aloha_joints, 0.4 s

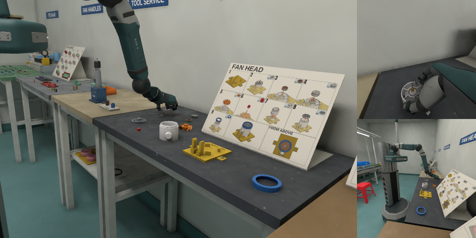R joints -32 82 81 -38 58, 608 385 27, 13 68 -72, 98 -19 0, 36, tips 16 12 125, 15 81 126, 6 43 71. Torso joints 781. Base. Camera 321 -860 343, 26 93 -27, 97 -26 4
[-0.558, 1.431, 1.416, -0.669, 1.014, 0.37, 0.016, 0.012, 0.125, 0.015, 0.081, 0.126, 0.006, 0.043, 0.071, 0.781, 0.000, 0.000, 0.000]

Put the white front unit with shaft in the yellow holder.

[-0.565, 1.371, 1.358, -0.375, 0.701, 0.21, 0.015, 0.022, 0.124, 0.015, 0.070, 0.124, 0.006, 0.044, 0.067, 0.781, 0.000, 0.000, 0.000]
